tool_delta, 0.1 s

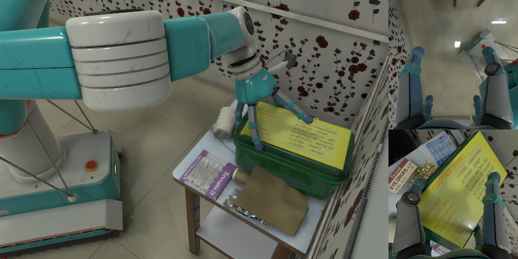R 156 442 430, 43 85 -29, -49 -5 -87, 126, tips 0 -69 123, 82 0 120, 0 71 123, -78 0 121. L -169 215 813, 0 100 0, 19 0 -98, 126, tips 0 73 123, 73 0 123, 0 -73 123, -73 0 123. Camera 1027, -1 73 68, 100 2 0

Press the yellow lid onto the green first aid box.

R503504503500500500485t500516503i503500499m500477505r503500501 L500500500
